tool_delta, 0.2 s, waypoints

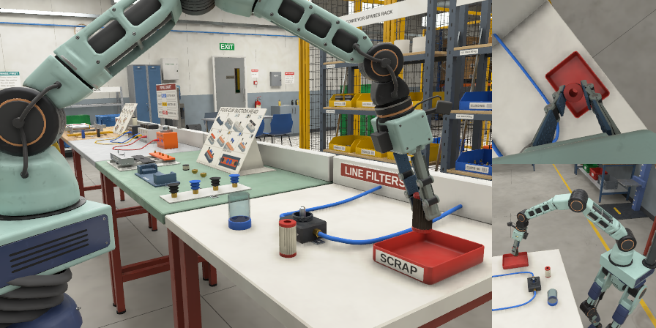R 330 223 726, 33 94 4, 13 0 -99, 35. Base. Camera 339, -1 18 98, 100 3 0

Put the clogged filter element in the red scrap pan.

R497500511499501501494 B500500500
